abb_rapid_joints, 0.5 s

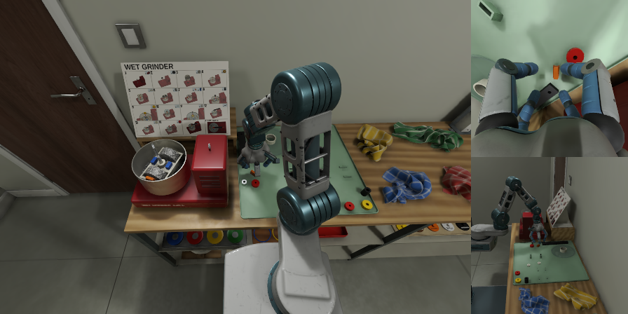R joints 5 -29 19 132 8 26 -72, 522 71 69, 10 -10 -99, -4 99 -10, 64, tips 0 -41 158, 41 0 158, 0 41 157, -41 0 158. Torso joints 589. Base. Camera 15 163 774, 62 0 -79, -1 -100 0
MoveAbsJ [4.9,-29.2,18.7,131.5,8.3,26.4,-72.0], vmax, fine, tool0;
g_MoveTo 63.7;
Set_thumb [0.0,-41.4,157.7];
Set_index [41.1,0.0,157.6];
Set_middle [0.0,41.4,157.3];
Set_ring [-41.1,0.0,157.8];
Set_torso [589.1];
Set_base [0.0,0.0,0.0];

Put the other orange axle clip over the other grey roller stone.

MoveAbsJ [6.7,-28.1,24.7,128.9,7.9,22.6,-74.6], vmax, fine, tool0;
g_MoveTo 63.8;
Set_index [41.4,0.0,157.7];
Set_middle [0.0,41.1,157.9];
Set_ring [-41.2,0.0,157.8];
